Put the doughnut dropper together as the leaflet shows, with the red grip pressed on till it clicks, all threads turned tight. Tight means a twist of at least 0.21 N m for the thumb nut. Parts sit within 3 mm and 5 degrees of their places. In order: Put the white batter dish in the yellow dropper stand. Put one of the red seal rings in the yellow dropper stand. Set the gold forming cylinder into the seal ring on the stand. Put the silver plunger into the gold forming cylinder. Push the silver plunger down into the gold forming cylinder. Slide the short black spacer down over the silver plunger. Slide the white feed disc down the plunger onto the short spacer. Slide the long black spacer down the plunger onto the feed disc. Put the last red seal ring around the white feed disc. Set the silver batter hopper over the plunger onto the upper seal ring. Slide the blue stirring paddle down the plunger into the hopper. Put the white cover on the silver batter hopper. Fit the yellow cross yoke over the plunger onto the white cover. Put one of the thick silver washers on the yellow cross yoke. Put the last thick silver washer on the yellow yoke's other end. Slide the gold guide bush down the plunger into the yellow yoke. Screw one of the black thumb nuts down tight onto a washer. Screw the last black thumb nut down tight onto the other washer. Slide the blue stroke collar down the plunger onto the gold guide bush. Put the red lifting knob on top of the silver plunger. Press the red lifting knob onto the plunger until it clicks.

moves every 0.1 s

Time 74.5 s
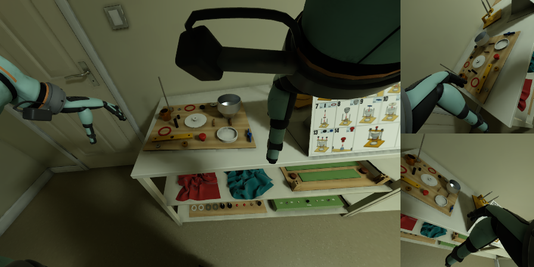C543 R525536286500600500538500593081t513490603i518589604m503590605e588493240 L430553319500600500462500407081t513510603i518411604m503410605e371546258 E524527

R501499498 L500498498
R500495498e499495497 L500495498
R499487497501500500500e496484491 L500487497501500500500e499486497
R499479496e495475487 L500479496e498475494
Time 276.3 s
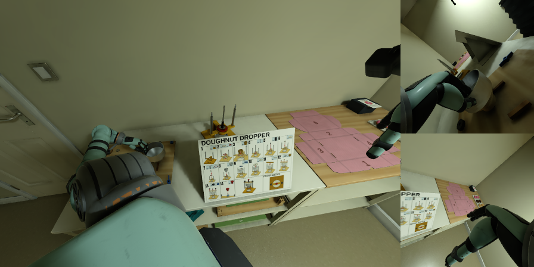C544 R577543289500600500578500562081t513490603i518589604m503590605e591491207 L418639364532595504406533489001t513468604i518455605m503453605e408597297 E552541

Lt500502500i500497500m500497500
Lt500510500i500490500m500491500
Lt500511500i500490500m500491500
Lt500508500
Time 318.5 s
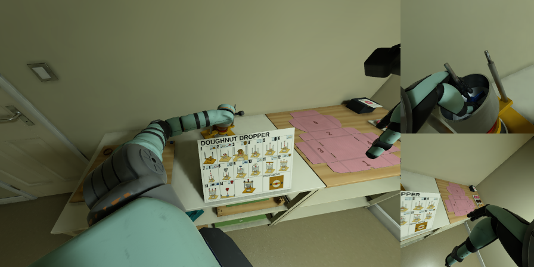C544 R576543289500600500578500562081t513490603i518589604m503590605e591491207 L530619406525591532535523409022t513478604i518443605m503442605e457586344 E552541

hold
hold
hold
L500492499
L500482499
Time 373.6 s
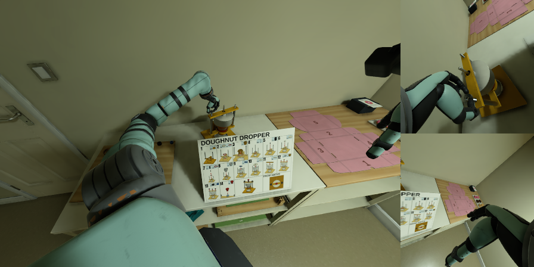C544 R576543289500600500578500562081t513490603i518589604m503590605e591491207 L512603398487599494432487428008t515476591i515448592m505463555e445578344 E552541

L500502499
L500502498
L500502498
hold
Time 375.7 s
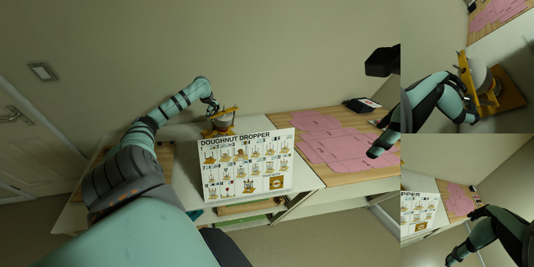C544 R577543289500600500578500562081t513490603i518589604m503590605e591491207 L512607398487599494432487428018t514482591i514440591m505463558e444581343 E552541

L499499498500500501500t500500499m500500504
Lm500500503
L500499499i499498501
hold
Li499499502m500500501
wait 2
L499498499i499499502
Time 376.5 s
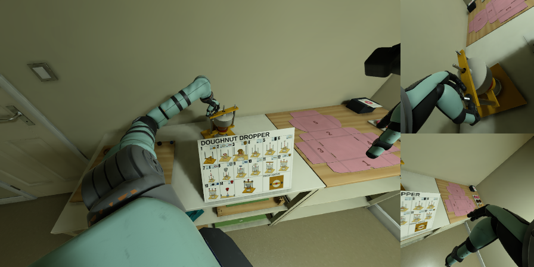C544 R577543289500600500578500562081t513490603i518589604m503590605e591491207 L512607398487599494432486428019t514482590i514438591m505463562e445581343 E552541

L499493499i499500501
L500487499
L500485498i500501499
L500488498i500502499
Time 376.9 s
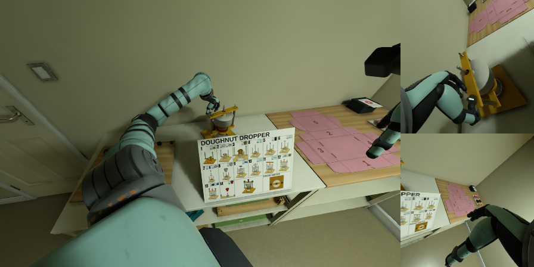C544 R577543289500600500578500562081t513490603i518589604m503590605e591491206 L512603398486599494432486428019t514482590i513438592m505463562e444578343 E552541

L500491498
L499493498
hold
hold
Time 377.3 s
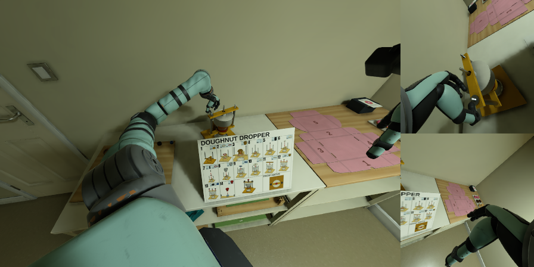C544 R577543289500600500578500562081t513490603i518589604m503590605e591491207 L512601398486599494432486428018t514482590i514439592m505463562e444577344 E552541

hold
L488499499t500501501i500499500e493503496
L475500499e482503492
L465504498501493499500e473502488
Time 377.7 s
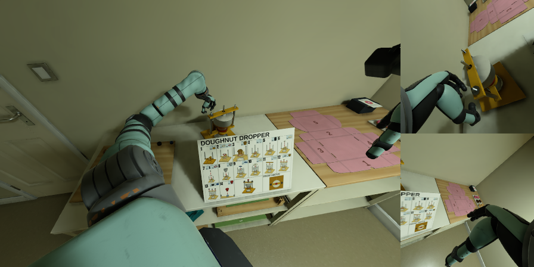C544 R576543289500600500578500562081t513490603i518589604m503590605e590491206 L505602398487599494433486427019t514482591i514439592m505463562e440577342 E552541

L458508498501486499500e468503484
L453510498501484499500e467505480
L450512498501484499500e468507477
L449513499501485499500e471508476
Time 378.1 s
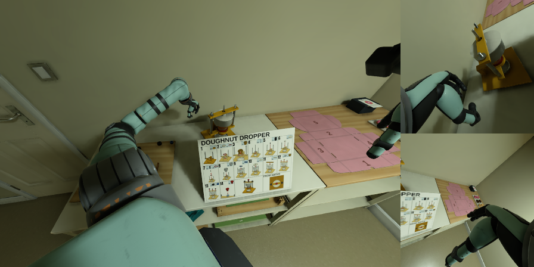C544 R577543289500600500578500562081t513490603i518589604m503590605e591491206 L484608397491599493452489413019t514483591i514438592m505463562e426580333 E552541

L449514499501485500500e474510475
L449513499501485500500e478510475
L448513499501485500500e480510474
L448514498501484500500e483511475
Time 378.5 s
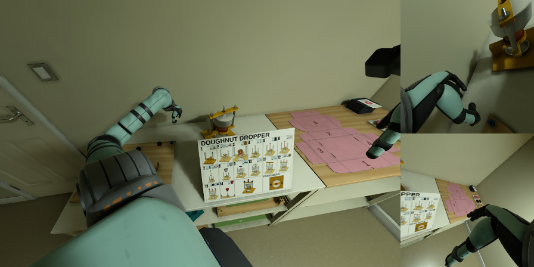C544 R577543289500600500578500562081t513490603i518589604m503590605e591491207 L461614397494600492474491404019t514483591i514438592m505463562e415584322 E552541

L449515498501484500500
L449514498501485499500
L449514498502485499500
L449515497502485500500
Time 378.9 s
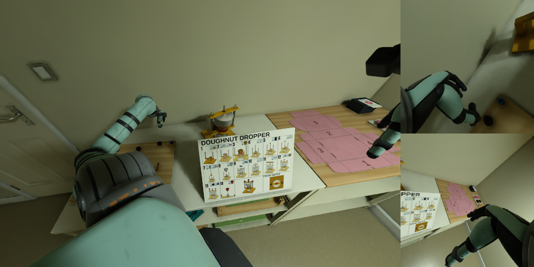C544 R577543289500600500578500562081t513490603i518589604m503590605e591491207 L439621397498600494497493400019t514483591i514438592m505463562e409588311 E552541

L450516495501486500500
L451517494501487500500
L451518493502487501500
L451519492502488501500
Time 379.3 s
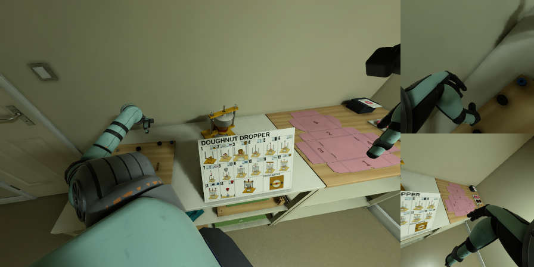C544 R577543289500600500578500562081t513490603i518589604m503590605e591491207 L417629394499600495517495401019t514483591i514438592m505463562e406591302 E552541

L452519491502488501500
L452519490502488501500
L453519490502488501500
L453519491501488501500
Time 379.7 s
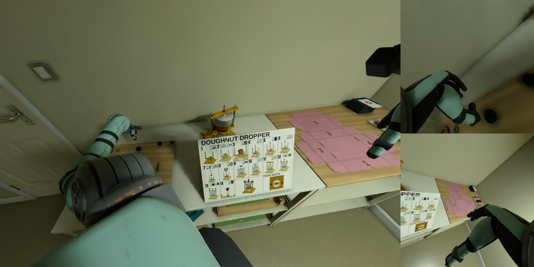C544 R577543289500600500578500562081t513490603i518589604m503590605e591491207 L395639391500600497534498406019t514483591i514438592m505463562e405594296 E552541

L452519491501488501500
L452519491502489501500
L453519491502488501500
L457518492502487500500
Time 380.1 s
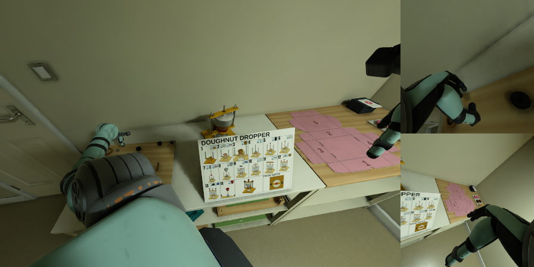C544 R577543289500600500578500562081t513490603i518589604m503590605e591491207 L374648387500600499551499414019t514483591i514438592m505463562e406594296 E552541

L461516493502488501500
L471512495502492501500
L481508496501496501500
L490504498
